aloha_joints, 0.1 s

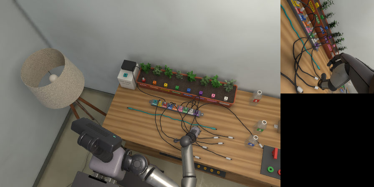R joints 100 113 67 130 42 52 -150, 380 -406 957, 6 -30 -95, 100 -3 7, 15, tips 14 20 91, 14 59 91, 6 36 63, -8 34 55. Torso joints 821. Base. Camera -80 -416 2460, 38 27 -89, 32 -94 -15
[1.752, 1.966, 1.166, 2.268, 0.741, 0.902, -2.613, 0.19, 0.014, 0.020, 0.091, 0.014, 0.059, 0.091, 0.006, 0.036, 0.063, -0.008, 0.034, 0.055, 0.821, 0.000, 0.000, 0.000]

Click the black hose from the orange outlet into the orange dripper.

[1.695, 1.953, 0.988, 2.201, 0.422, 0.810, -2.553, 0.19, 0.014, 0.020, 0.091, 0.014, 0.059, 0.091, 0.006, 0.036, 0.063, -0.008, 0.034, 0.055, 0.821, 0.000, 0.000, 0.000]
